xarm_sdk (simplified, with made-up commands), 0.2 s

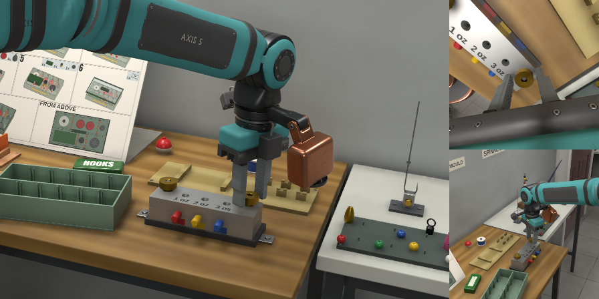R 657 -24 72, 0 0 -100, 99 -14 0, 38. Camera -188 -631 581, 73 57 -39, 64 -77 6
arm.set_servo_cartesian([657.4, -23.9, 72.2, -179.9, 0.2, 82.1])
arm.set_gripper_position(293)

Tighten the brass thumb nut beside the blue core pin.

arm.set_servo_cartesian([657.1, -24.2, 72.3, -179.8, 0.2, 119.6])
